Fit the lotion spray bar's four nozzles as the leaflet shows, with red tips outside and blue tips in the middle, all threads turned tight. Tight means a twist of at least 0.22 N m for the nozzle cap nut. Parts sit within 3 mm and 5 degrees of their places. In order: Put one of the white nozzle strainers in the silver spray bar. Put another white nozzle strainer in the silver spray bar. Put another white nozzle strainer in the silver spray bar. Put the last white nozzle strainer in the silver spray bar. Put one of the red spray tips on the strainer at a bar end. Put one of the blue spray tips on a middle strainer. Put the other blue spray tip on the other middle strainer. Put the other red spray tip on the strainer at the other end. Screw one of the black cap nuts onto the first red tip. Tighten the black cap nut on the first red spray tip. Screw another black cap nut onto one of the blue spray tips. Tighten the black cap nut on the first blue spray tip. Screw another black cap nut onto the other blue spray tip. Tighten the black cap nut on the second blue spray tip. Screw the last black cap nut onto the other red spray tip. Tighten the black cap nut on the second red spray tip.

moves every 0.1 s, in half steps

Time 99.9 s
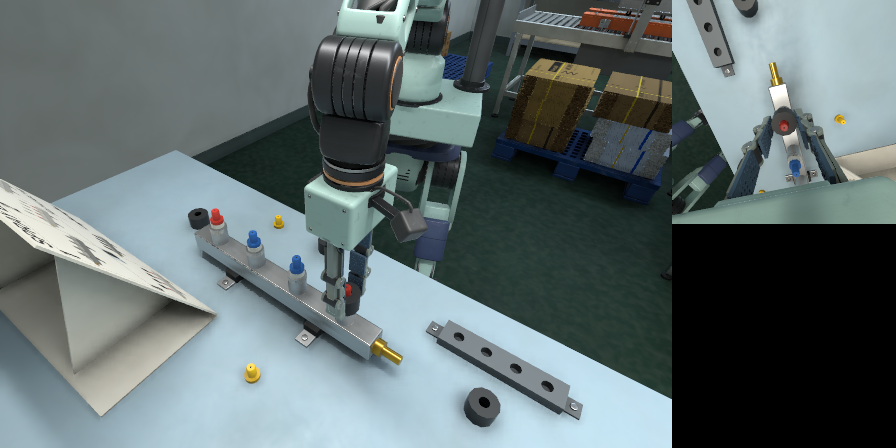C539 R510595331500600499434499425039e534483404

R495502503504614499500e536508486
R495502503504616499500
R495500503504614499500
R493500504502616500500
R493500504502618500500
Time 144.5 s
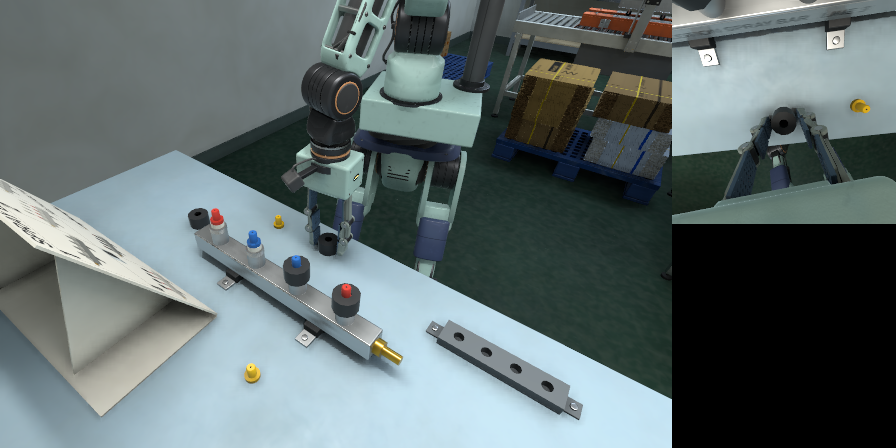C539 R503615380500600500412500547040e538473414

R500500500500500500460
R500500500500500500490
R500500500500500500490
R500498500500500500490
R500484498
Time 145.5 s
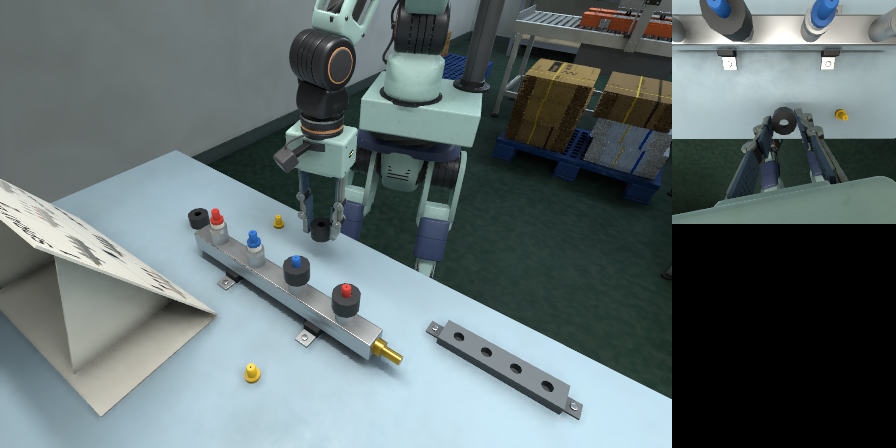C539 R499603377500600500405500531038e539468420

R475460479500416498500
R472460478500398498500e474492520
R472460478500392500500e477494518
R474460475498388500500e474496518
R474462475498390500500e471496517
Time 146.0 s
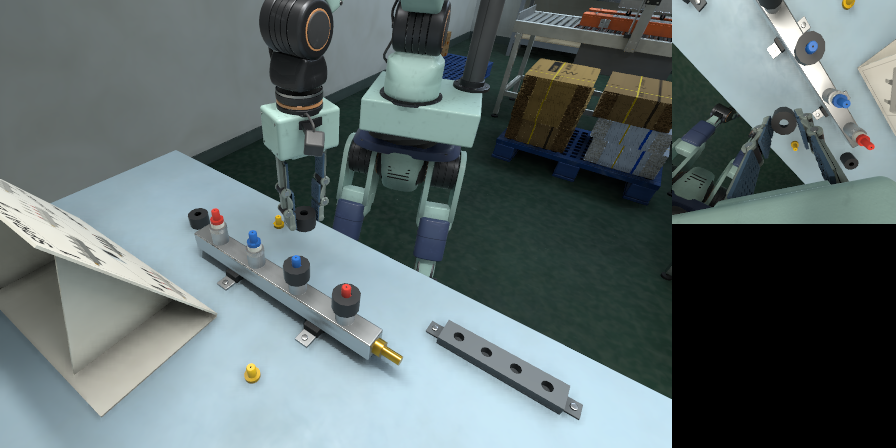C539 R492592371500600500421500438038e532466425

R472462476500388500500e471498515
R472460476500388500500e472500513
R472462478500388498500e472502513
R470462476498386499500e472504511
R469468474498390500500
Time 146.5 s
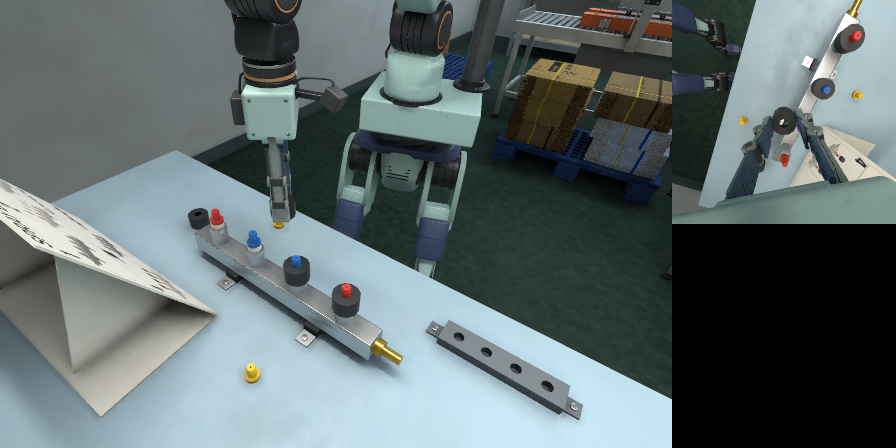C539 R485582365500600500505500400038e524467428

R469482474498394500500
R472500478500406500500
R482512486498430500500
R494518493498456500500
R500512500498480500500
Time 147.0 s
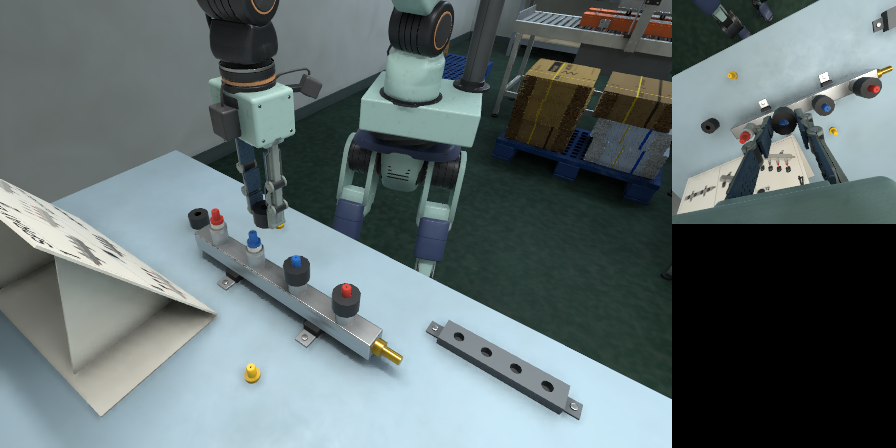C539 R479582360500600500571500430038e517470428

R500504500500494500500
R500500500
hold
hold
hold
R491500496
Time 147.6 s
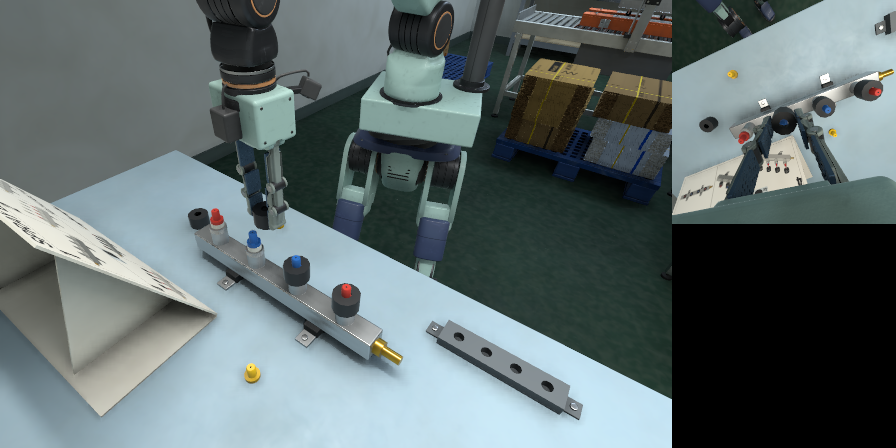C539 R479582361500600500573500432038e516470428

R482502492
R477506489
R477512489
R484518491
R491522496
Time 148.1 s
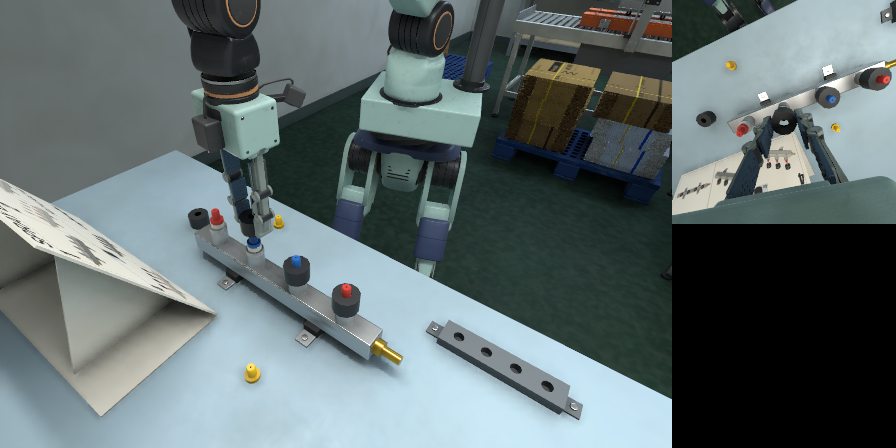C539 R474585358500600500573500432038e513474425

R496524499
R500526500
R500524500e485508499
R500522500e484508502
R500518500e490508500
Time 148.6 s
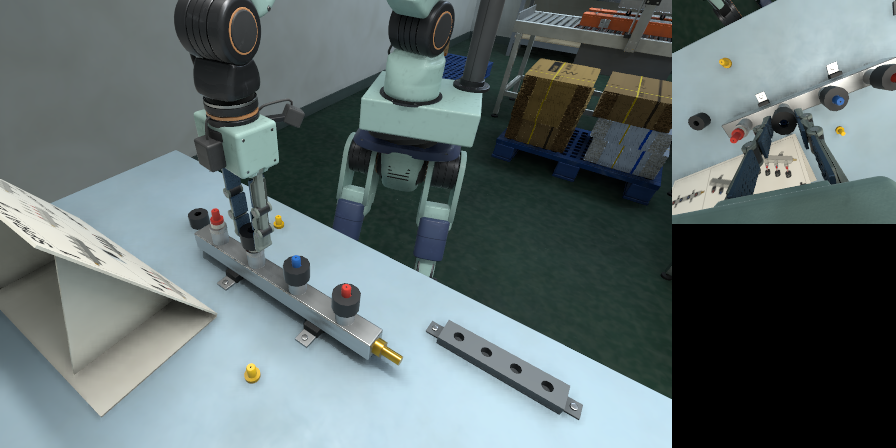C539 R473591358500600500573500432038e510477423

R502516500
R500512500
R500508500
hold
R500502500
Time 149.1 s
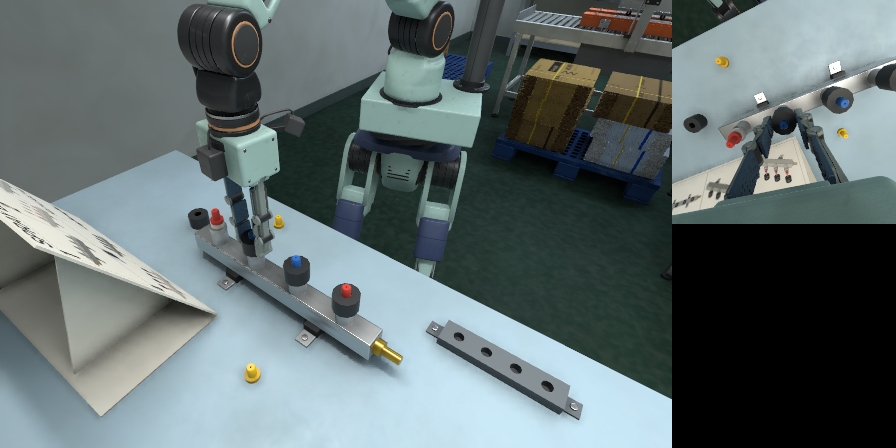C539 R473594358500600500573500432038e509478423

hold
hold
R500502500500548500500
R500502502500598500500
R500504502500616500500
R500504502500616500500
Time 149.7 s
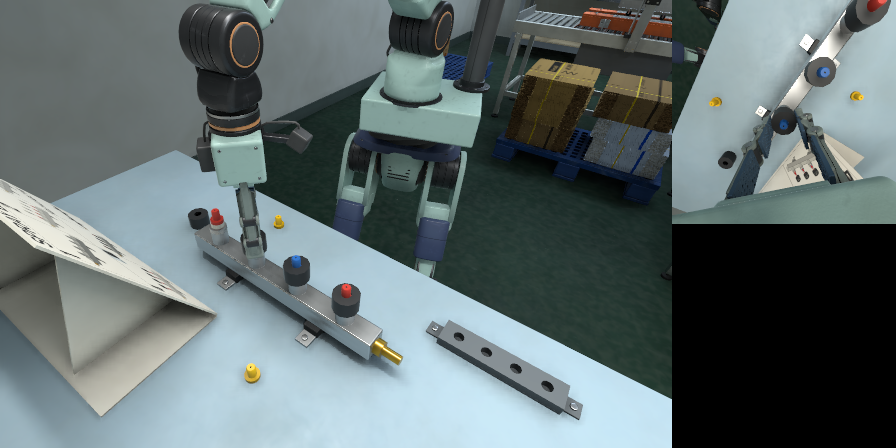C539 R473594358500600500524500403038e513477420

R498504500502614500500
R498504500502616500500
R499504502500618500500
R499504502502616500500
R499504502502616500500e531506474
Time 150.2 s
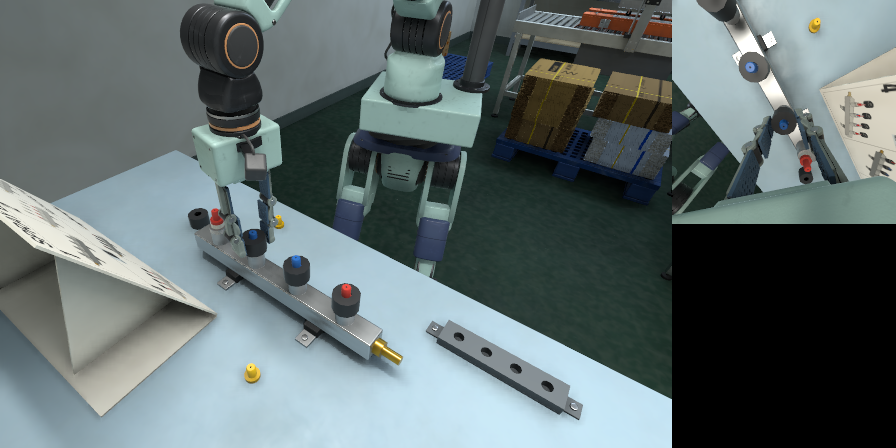C539 R474594358500600500425500433038e520477416

R497504503502618500500
R496504501502618500500
R497504503502618500500
R497502503502614500500
R495502503502614500500
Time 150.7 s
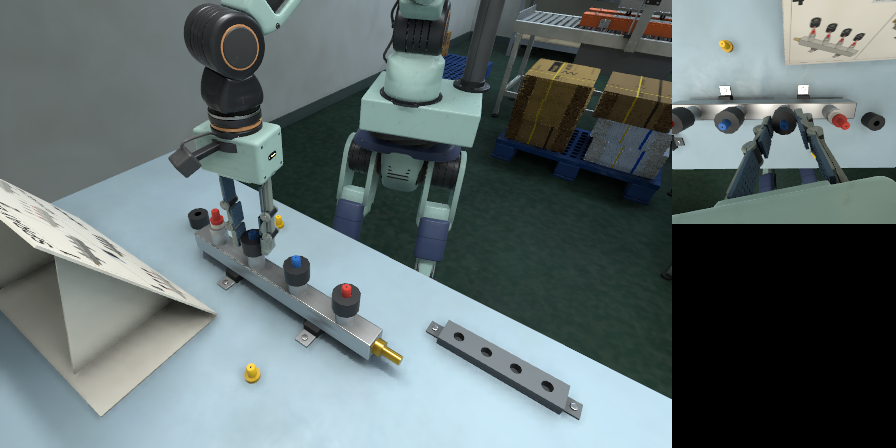C539 R474594357499600500411500546038e528479410

R495502503502616500500e529516473
R495502503500618500500
R495502503500616500500
R493502504500616500500
R493502504500618500500
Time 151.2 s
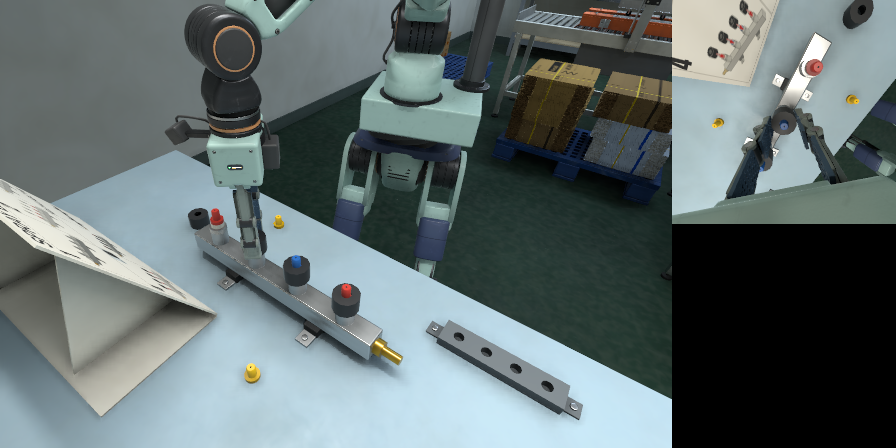C539 R474594357500600500501500600038e535483404

R493502504500618500500e527522475
R493502504500616502500e529524475
R493502504500616502500e528524477
R493502504500616502500e528526477
R491502504500616502500
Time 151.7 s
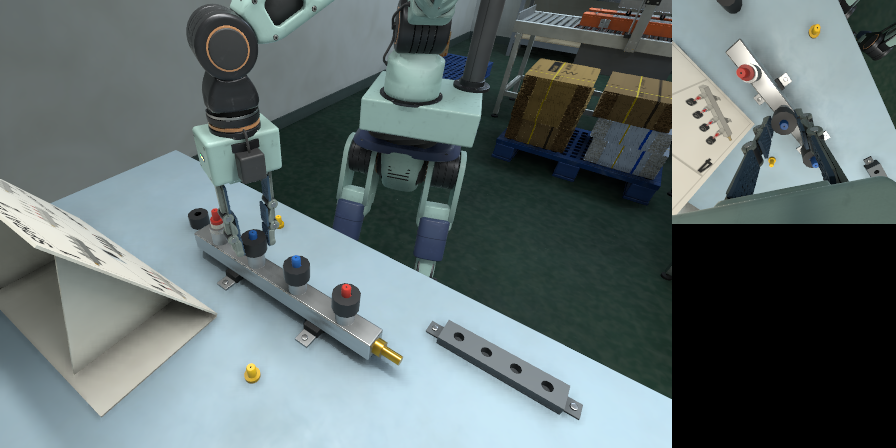C539 R474595357501600499589499545038e542489398

R491502504502618501500
R491502504502618501500
R491502504502618501500
R491500504502618501500e521536477
R491500506502616501500e520536479
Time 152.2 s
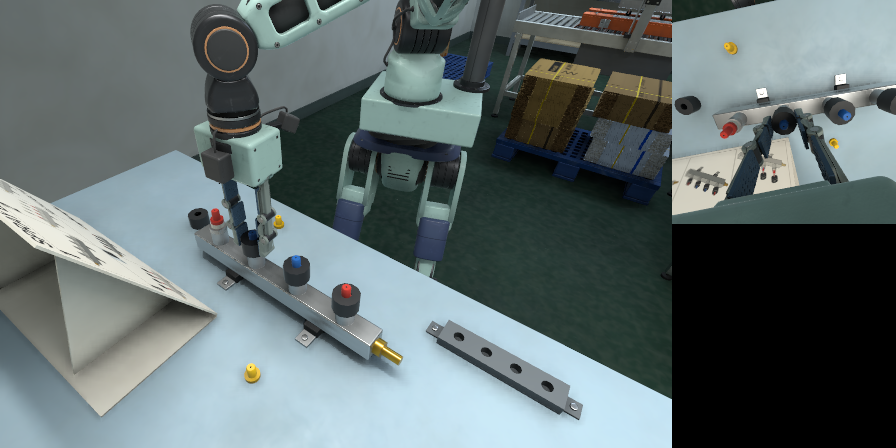C539 R475595357501600499580499440038e549496393

R491500504500608502500e514532482
R491500504500568502500e507520488
hold
hold
hold
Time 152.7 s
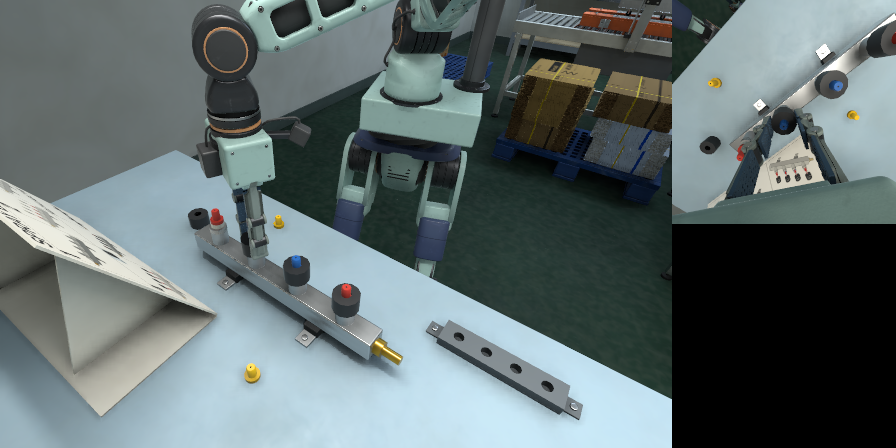C539 R475595357500600500550499413038e551500390

R491500504500500502513
hold
hold
hold
R500500500502474500500
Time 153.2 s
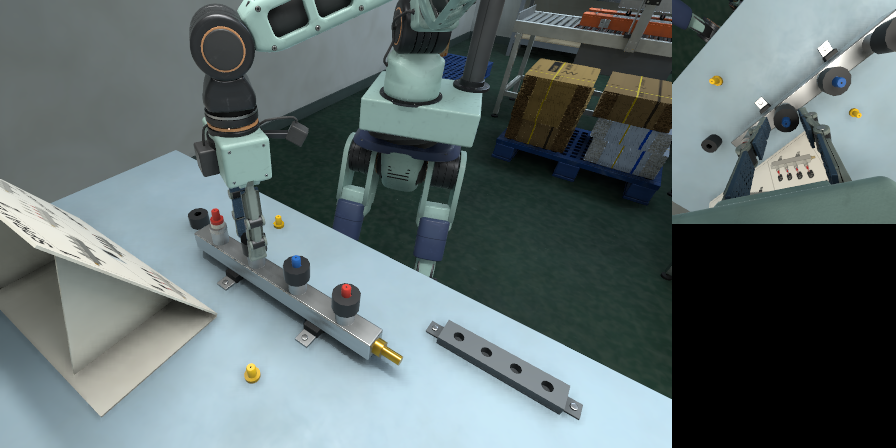C539 R473595358500600500552500414052e551500390

R500500500502428500500
R500500500500398500500
R502500501500388500500e483474516
R500500500500386500500
R500500500500388500500
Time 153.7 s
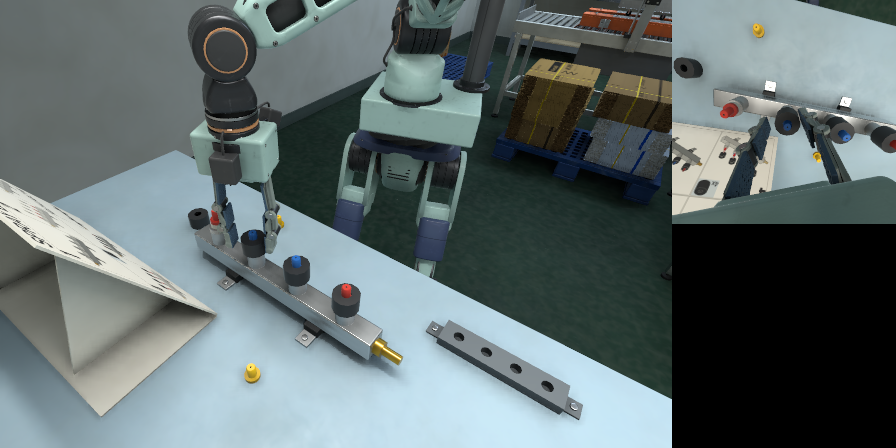C539 R473595358500600500600500495052e547494394

R500500500500388500500
R500500500500390500500e479478517
R501500498502386500500
R502500500502386500500
R500500500500386498500
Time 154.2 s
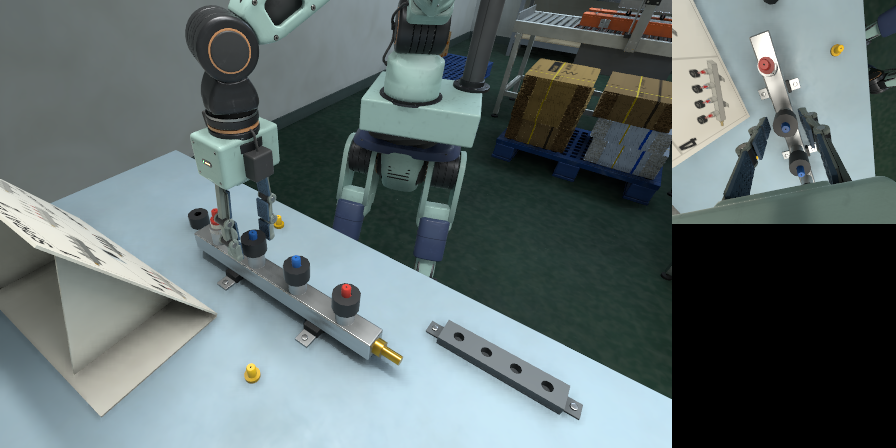C539 R473595358500600500553500585052e541487399

R500500502500388498500
R502500500500388500500
R502500500500388500500e479484517
R500500500500388500500
R500500500500386500500
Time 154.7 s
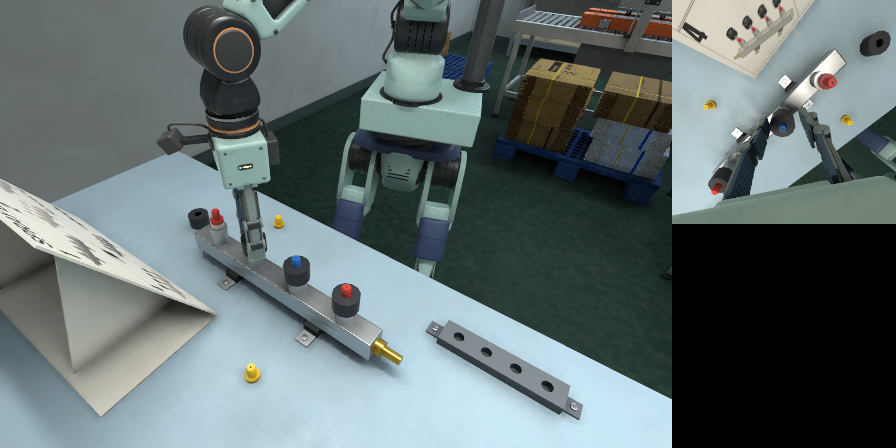C539 R473595358500600500451500587052e533482405

R502500500500388500500
R502498500500390498500
R500500500500388498500
R500500498500386500500e475494518
R501500498500388500500
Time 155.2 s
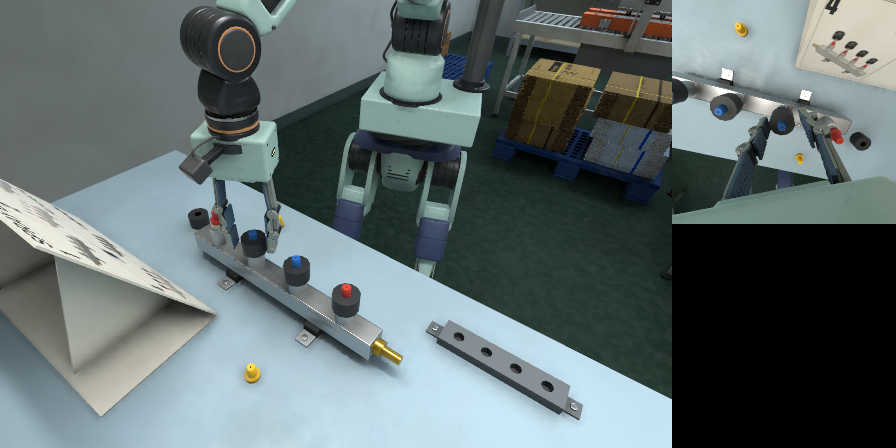C539 R473595358500600500401500511052e526479411

R502500500500386500500
R499500502500388500500
R500500500500390500500
R501500498498388500500e477496516
R502500500498388499500
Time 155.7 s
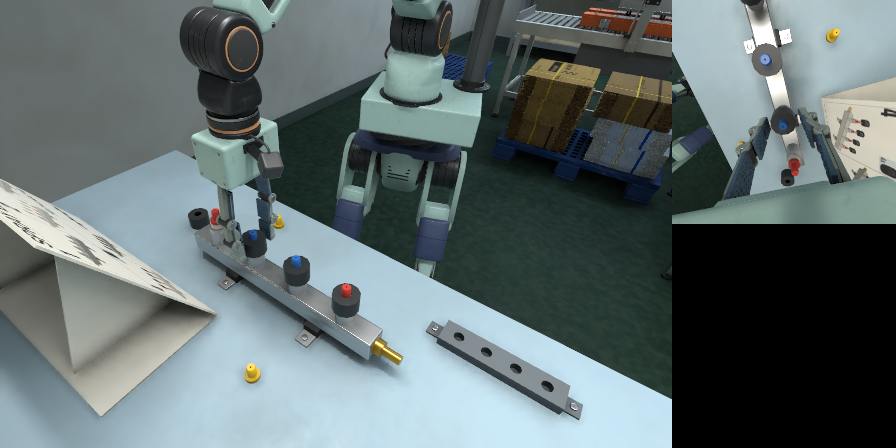C539 R473595358500600500452500412052e518478416

R502500501500388498500
R500500500500386500500
R500500498498390500500
R500500500498388500500
R500500502500414500460
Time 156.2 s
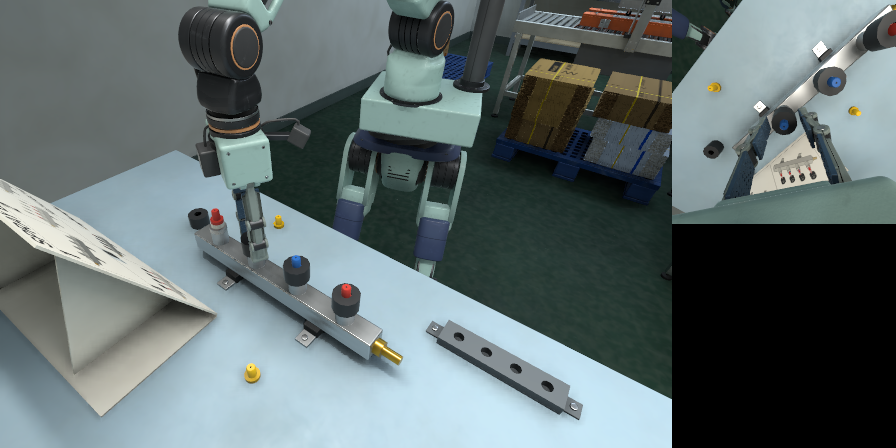C539 R473595358500600500552500414051e511478421

R502500500500458500460
R501500498500490500460
R500500500500500500460
hold
hold
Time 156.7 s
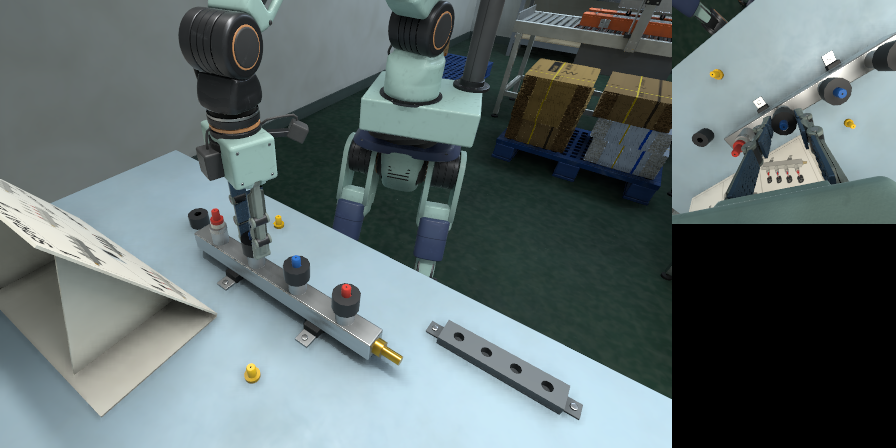C539 R473595358500600500560500420039e509478422

R500500500500526500500e513498493
R500500500500570500500
R500500500500602500500
R498500500500614500500
R498500500502612500500
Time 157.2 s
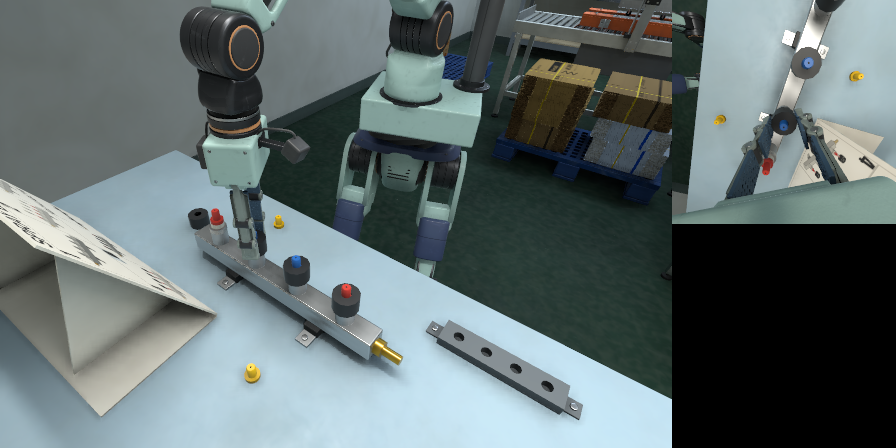C539 R474595358500600500497500400038e514477419

R498500500502612500500
R499500502502612500500
R499500502502612500500
R497500503502614500500e531506476
R497500503502612500500
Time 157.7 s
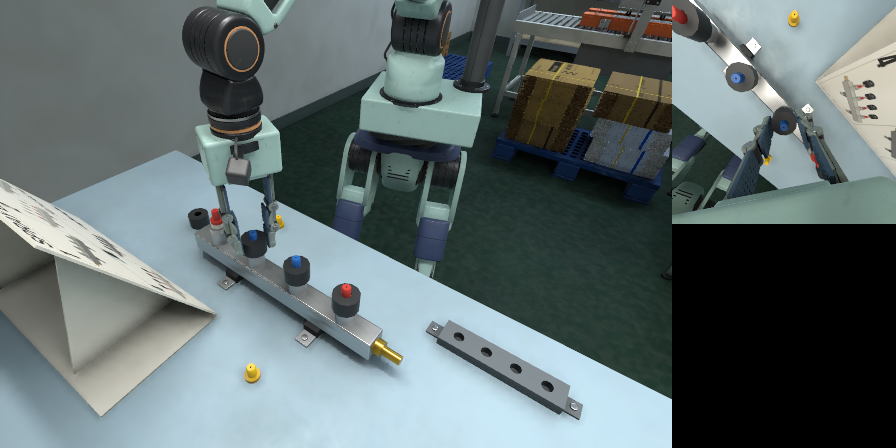C539 R474595357500600499407499464038e522478414

R497500503502614500500
R497500503502614500500
R497500503501612498500
R495500503501612498500
R495500503502612500500
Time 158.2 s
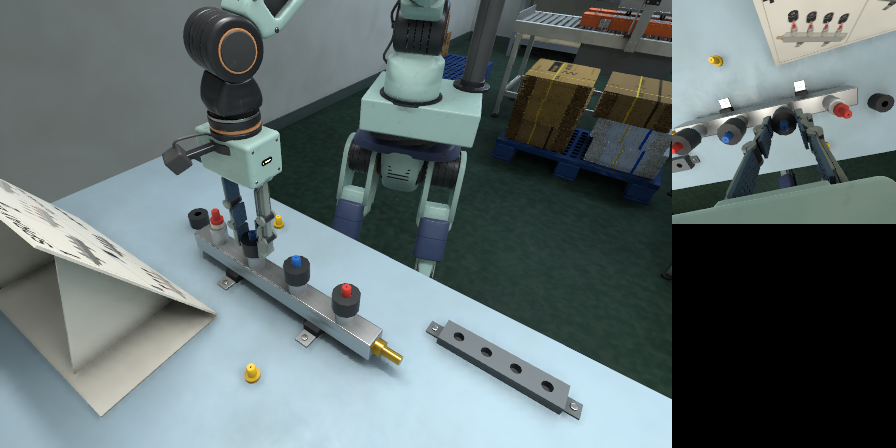C539 R474595357500600500424500564038e529480408

R495500503500612500500e528514477
R495500503500612500500
R495500503500614500500
R495500503500614500500
R493500504500614502500
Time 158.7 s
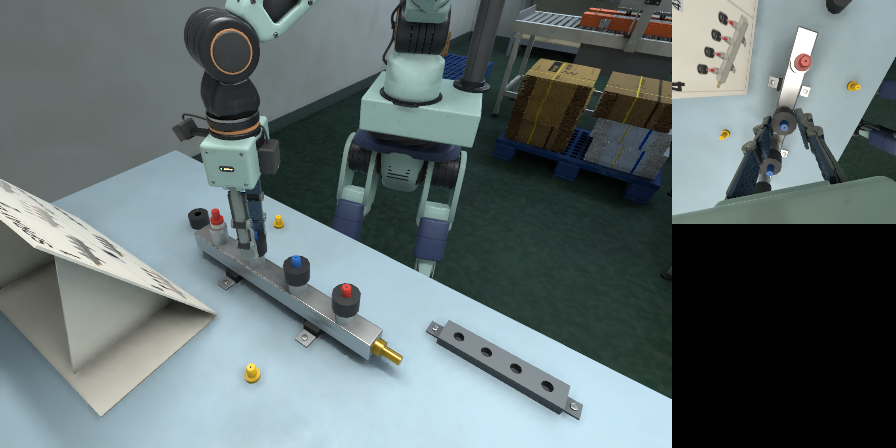C539 R474595357501600500519500598038e536484402

R493500504500612502500
R493500504500614502500e529524477
R493500504500614502500e531526474
R493500504500612502500e526526478
R493498504502614501500e524528478
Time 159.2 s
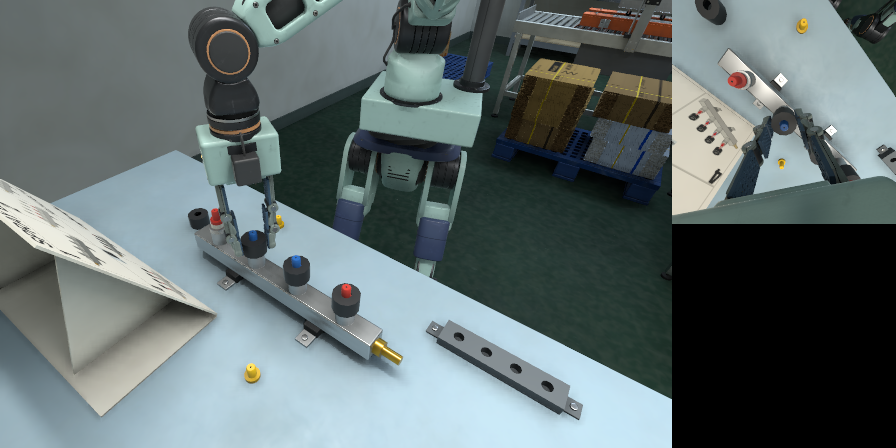C539 R474595357501600499595500530038e544490397

R491498504502612501500e522528480
R491498504502588501500e515522484
R491498504500542502500e506512492
hold
hold
hold
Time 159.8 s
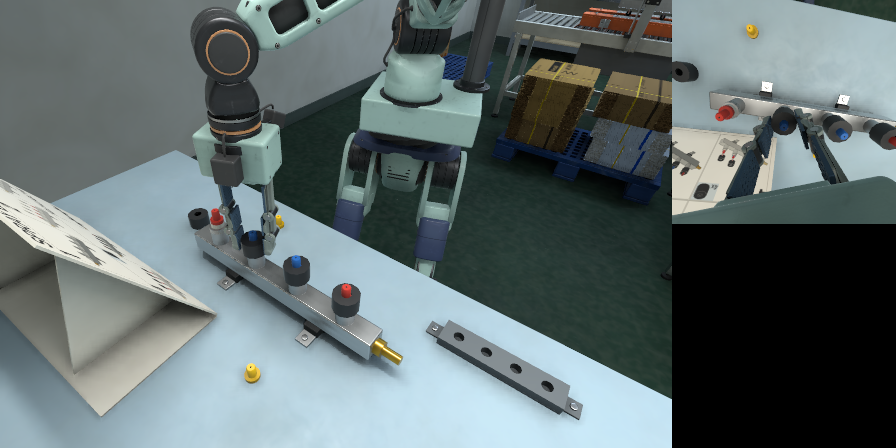C539 R475595357500600500598499480038e547494394

R491498504500546502500
R491498504500594502500
R491498504500612500500
R489498505500606500500
R489498505500564502500e507520488
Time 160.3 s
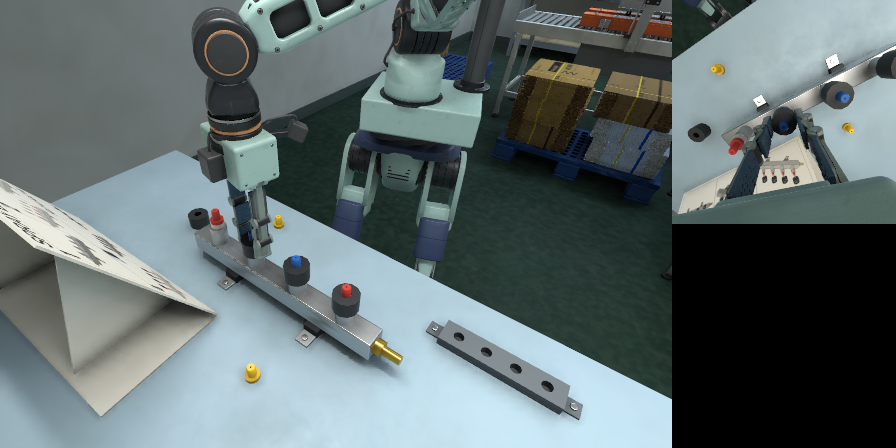C539 R475595357501600500566499425038e551499391

R489498505500524502500e503512493
hold
hold
R489498505500500502513
hold
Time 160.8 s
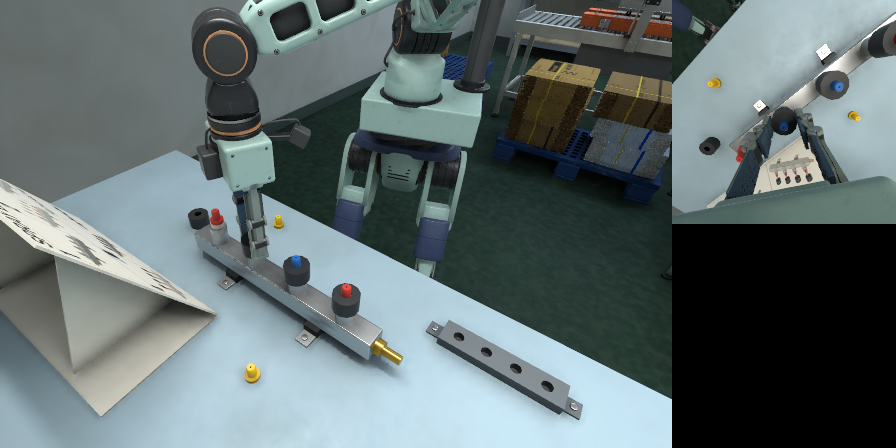C539 R474595357500600500550500413040e551501390

hold
hold
R502502501500492500500
R502502501500450500500
R502500500500406500500
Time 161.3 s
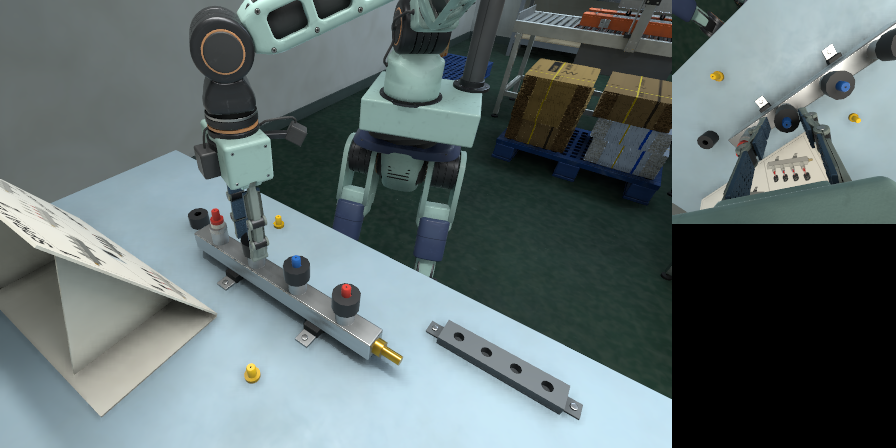C539 R473595358500600500562500422052e550499391

R500498500500386500500
R500500500502382500500e481474515
R500500500502380500500
R501500498500384500500
R502500500500382500500
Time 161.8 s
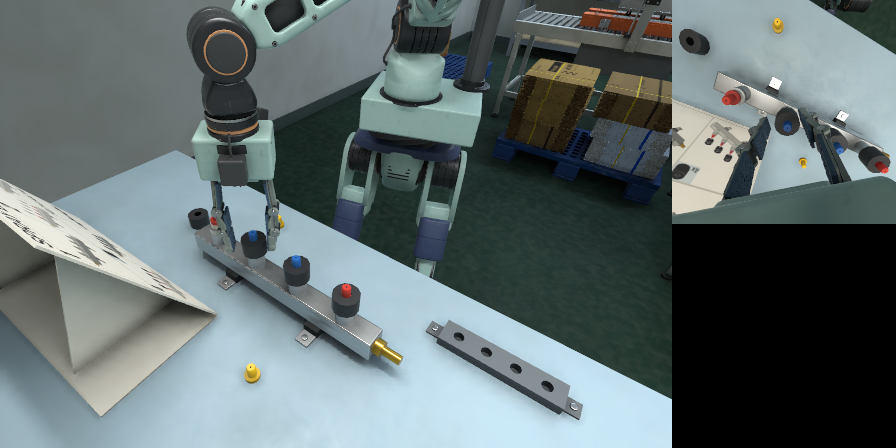C539 R473595358500600500598500519052e545491396

R502500501500382500500e478478520
R500500500500382498500
R500500500500384500500
R500498500500384500500
R502500500500384500500
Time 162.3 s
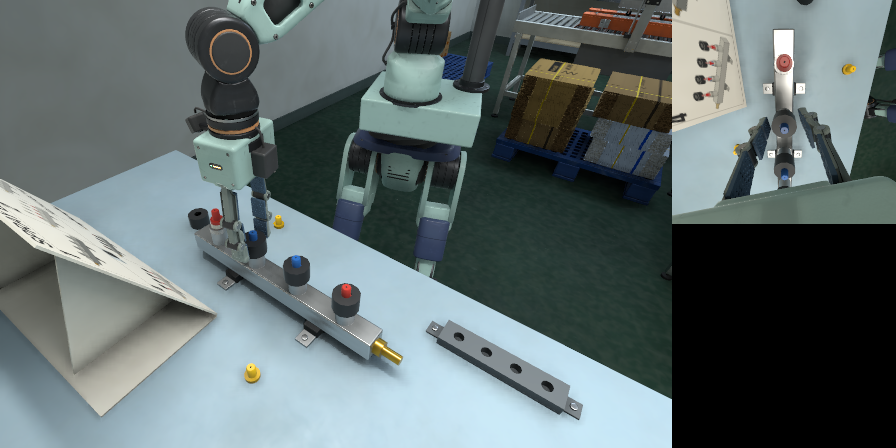C539 R473595358500600500526500597052e538485402

R501500498500384500500
R502500500500382500500e475486518
R500498500500382500500
R500500500500384500500
R500500500500384500500
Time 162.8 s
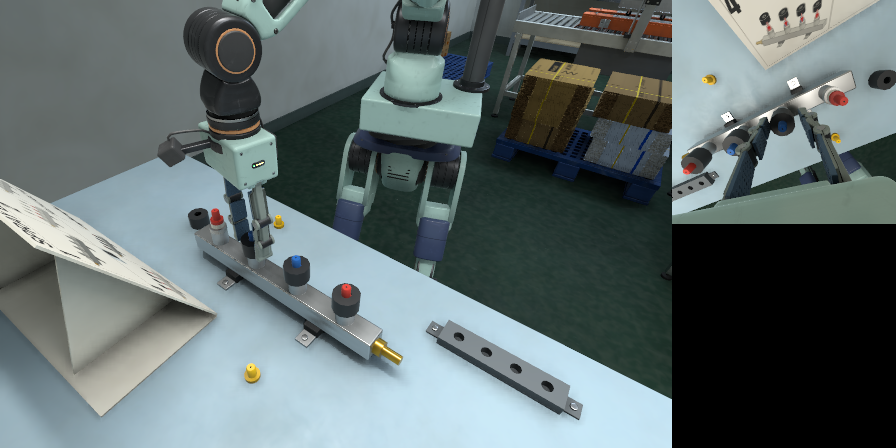C539 R473595358500600500433500574052e530481408

R502500500500384500500
R502500500500384500500
R500500500500384500500e475496516
R500500500500384500500
R501500498500384500500
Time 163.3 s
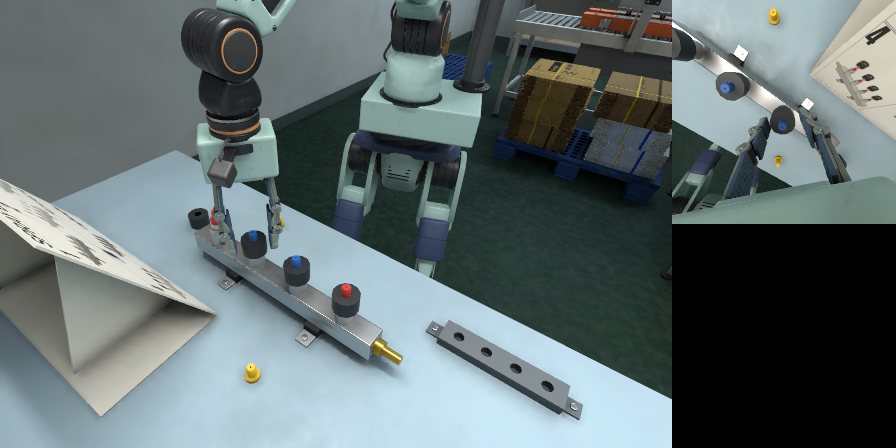C539 R473595358500600500407500462052e523478413

R500500500500384500500
R500500500500382500500
R502500500500382500500
R502500500500384498500e475498516
R500500500500384498500
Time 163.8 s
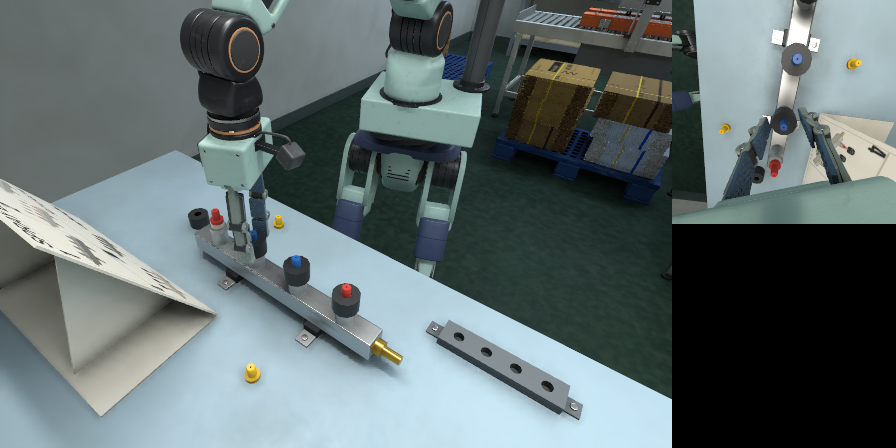C539 R474595358500600500492500400052e515478418

R500500500498382500500
R500500500498384500500
R502500500498392500460
R500500500500434500460
R500500500500476500460
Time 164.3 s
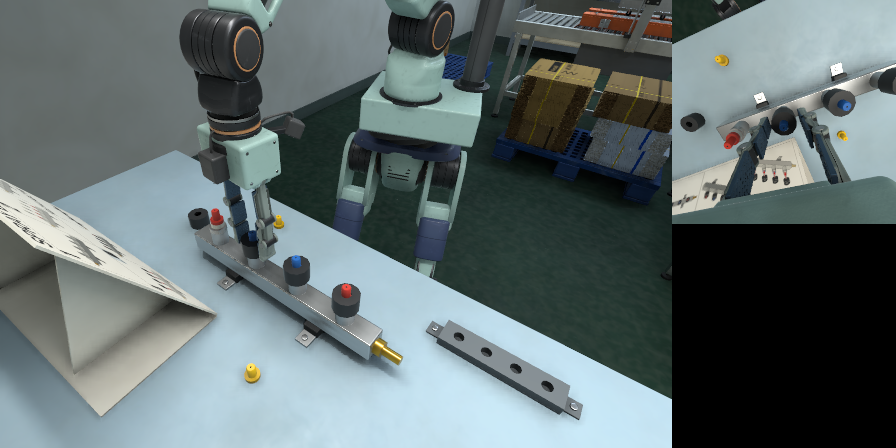C539 R473595358500600500577500436045e508478423

R501500498500496498460
R500500500500502498490
R500500500500502500490
R500500500500502500490
hold
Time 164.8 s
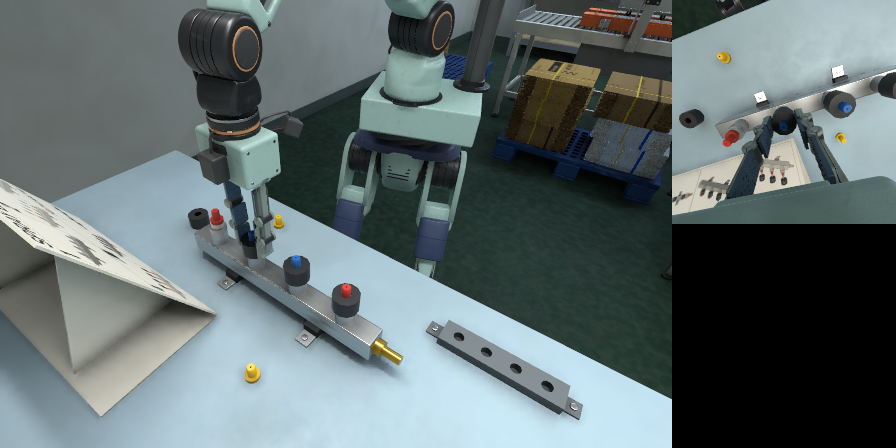C539 R473595358500600500578500437038e508478423

hold
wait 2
R500500500500546500500
R500500500500594500500
R500500500500610500500
R500500500500612500500
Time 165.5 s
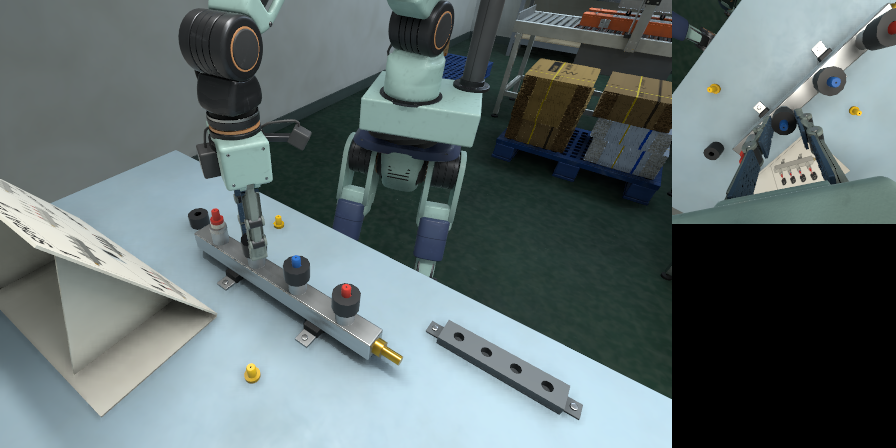C539 R473595358500600500533500406038e511478421

R498500500500614500500
R498500500502610500500
R498500500502612500500
R499500502502612500500
R499500502502614500500
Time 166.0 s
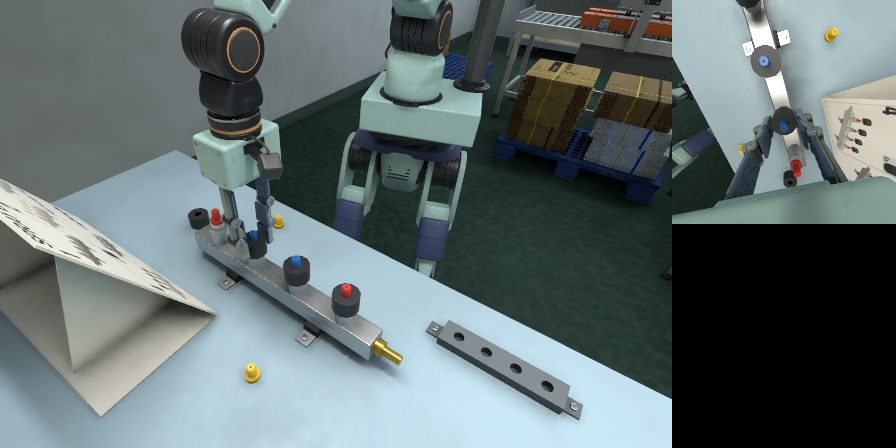C539 R474595358500600499433499426038e519477416

R497500503502612500500
R497500503502612500500
R497500503502612500500
R497500503501612498500
R497500503501612498500e527514475
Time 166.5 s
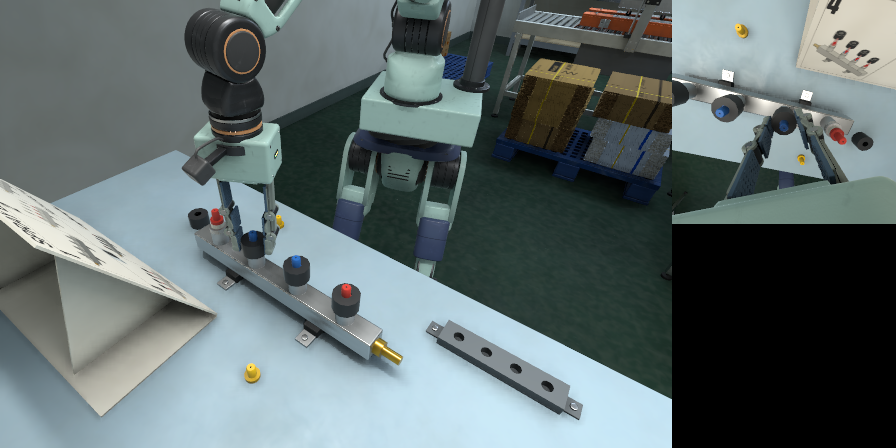C539 R474595357499600499403499523038e526479411

R495500503501612498500
R495500503501612498500
R495500503500612500500
R495500503500614500500
R495500503500612500500
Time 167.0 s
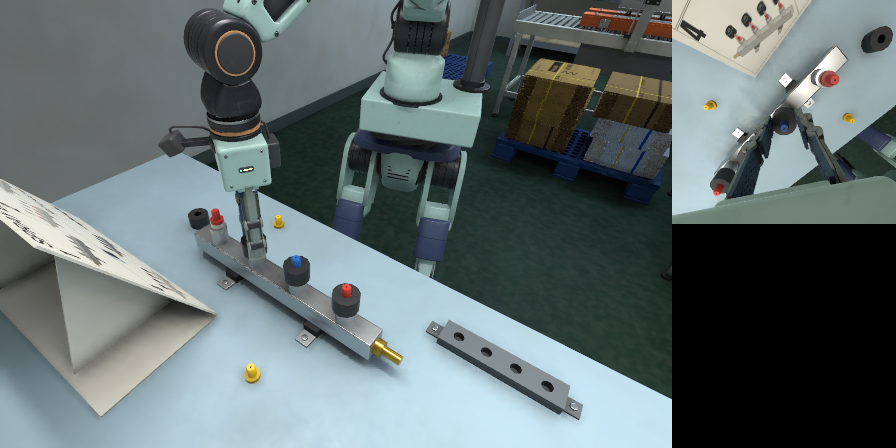C539 R474595357500600500463500593038e533483405

R495500503500612502500
R493500504500614502500e529520477
R493500504500612502500e529522477
R493500504500612502500e528522477
R493500504500612502500e526522478
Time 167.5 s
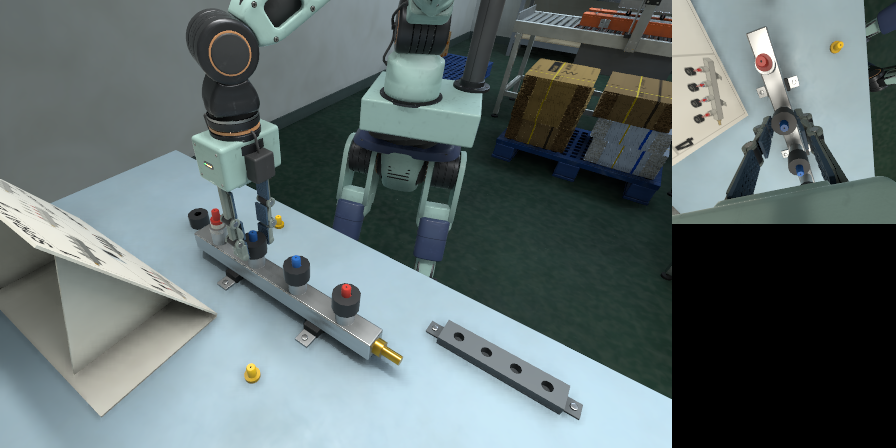C539 R474596357501600500570500571038e540488399

R493500504500614502500e526524480
R493500504500614502500e524526480
R491498504502614501500e522528479
R491498504502612501500e520528479
R491498504500602502500e516526482
